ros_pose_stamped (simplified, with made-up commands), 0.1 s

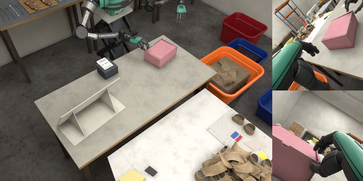R 457 -97 106, 71 20 -67, 67 10 74, 31, tips 15 24 125, 24 70 125, 6 70 125, -10 40 66, -21 39 60. L 451 290 163, 22 -26 -94, -60 72 -34, 83, tips 15 2 124, 24 -95 125, 7 -96 125, -10 -40 66, -21 -39 60. Base. Camera 1463 -1200 1341, -46 46 -76, 70 71 1
right_pose: {position: {x: 0.4571, y: -0.0967, z: 0.1065}, orientation: {x: 0.581, y: 0.705, z: 0.333, w: 0.232}}
right_gripper: {position: 0.0313}
right_thumb: {thumb_x: 0.0146, thumb_y: 0.0236, thumb_z: 0.1245}
right_index: {index_x: 0.0236, index_y: 0.0699, index_z: 0.1253}
right_middle: {middle_x: 0.0063, middle_y: 0.0699, middle_z: 0.1254}
right_ring: {ring_x: -0.0097, ring_y: 0.0403, ring_z: 0.0662}
right_little: {little_x: -0.0213, little_y: 0.0393, little_z: 0.0597}
left_pose: {position: {x: 0.4513, y: 0.2898, z: 0.1627}, orientation: {x: -0.336, y: 0.926, z: -0.161, w: 0.059}}
left_gripper: {position: 0.0829}
left_thumb: {thumb_x: 0.0152, thumb_y: 0.0023, thumb_z: 0.1243}
left_index: {index_x: 0.0238, index_y: -0.0955, index_z: 0.1253}
left_middle: {middle_x: 0.0066, middle_y: -0.0959, middle_z: 0.1254}
left_ring: {ring_x: -0.0096, ring_y: -0.0399, ring_z: 0.0657}
left_little: {little_x: -0.0214, little_y: -0.0386, little_z: 0.0596}
base: {forward: 0.0000, left: 0.0000, turn_left: 0.000}

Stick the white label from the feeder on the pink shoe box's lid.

right_pose: {position: {x: 0.4657, y: -0.1269, z: 0.0910}, orientation: {x: 0.524, y: 0.674, z: 0.416, w: 0.313}}
right_gripper: {position: 0.0317}
right_thumb: {thumb_x: 0.0147, thumb_y: 0.0232, thumb_z: 0.1246}
right_index: {index_x: 0.0236, index_y: 0.0700, index_z: 0.1255}
right_middle: {middle_x: 0.0062, middle_y: 0.0700, middle_z: 0.1255}
right_ring: {ring_x: -0.0097, ring_y: 0.0403, ring_z: 0.0663}
right_little: {little_x: -0.0211, little_y: 0.0392, little_z: 0.0595}
left_pose: {position: {x: 0.4521, y: 0.2892, z: 0.1620}, orientation: {x: -0.335, y: 0.926, z: -0.161, w: 0.057}}
left_gripper: {position: 0.0828}
left_index: {index_x: 0.0238, index_y: -0.0957, index_z: 0.1252}
left_middle: {middle_x: 0.0066, middle_y: -0.0962, middle_z: 0.1254}
left_ring: {ring_x: -0.0096, ring_y: -0.0398, ring_z: 0.0657}
left_little: {little_x: -0.0211, little_y: -0.0391, little_z: 0.0593}
